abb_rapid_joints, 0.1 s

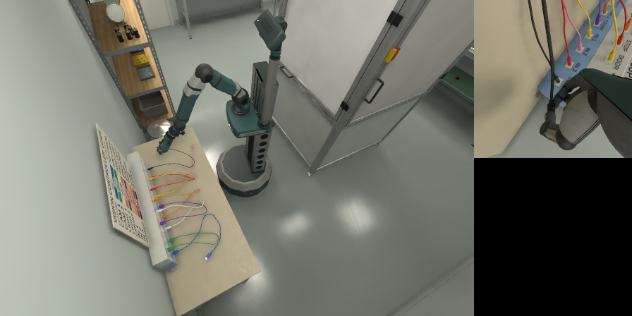R joints -17 35 115 -23 -82, 650 145 113, 73 -40 -55, 29 91 -28, 2, tips 18 34 106, 19 57 108, 7 45 62. Torso joints 621. Base. Camera 350 1069 1283, -13 -52 -84, -97 24 1
MoveAbsJ [-16.7,34.9,115.4,-23.0,-82.5], vmax, fine, tool0;
g_MoveTo 2.2;
Set_thumb [18.1,33.9,105.9];
Set_index [18.9,57.5,108.2];
Set_middle [6.6,44.9,62.4];
Set_torso [620.7];
Set_base [0.0,0.0,0.0];

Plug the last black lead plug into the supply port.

MoveAbsJ [-18.7,33.7,112.8,-16.0,-88.8], vmax, fine, tool0;
g_MoveTo 0.0;
Set_thumb [18.2,37.1,104.5];
Set_index [19.3,52.5,105.2];
Set_middle [6.6,44.9,62.3];
Set_base [-0.1,0.0,0.0];
